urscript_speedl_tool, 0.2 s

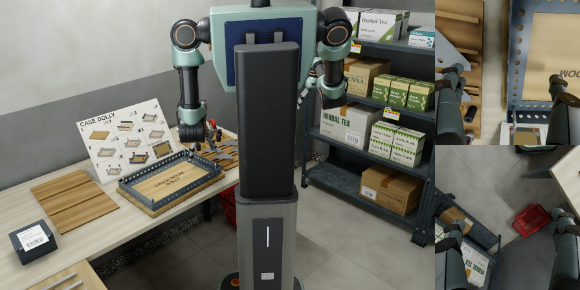R 427 674 1670, 0 100 0, -100 0 0, 126, tips 0 -75 146, 12 74 147, -12 74 147. L -120 819 1505, 0 100 0, -73 0 -68, 126, tips 0 74 146, 12 -73 147, -12 -73 147. Base. Camera 895, -3 46 89, 100 6 0

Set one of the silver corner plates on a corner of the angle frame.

speedl(in_tool([0.000, 0.000, 0.000, 0.00, 0.00, 0.00]), a=5) # right
rq_move(0) # right
set_thumb([0.000, 0.000, 0.000]) # right
set_index([0.000, 0.000, 0.000]) # right
set_middle([0.000, 0.000, 0.000]) # right
speedl(in_tool([-0.016, -0.027, -0.020, 0.02, 0.04, -0.13]), a=5) # left
rq_move(6) # left
set_thumb([0.000, -0.048, 0.002]) # left
set_index([0.000, 0.038, -0.001]) # left
set_middle([0.000, 0.040, -0.001]) # left
set_base([0.000, 0.000, 0.00])
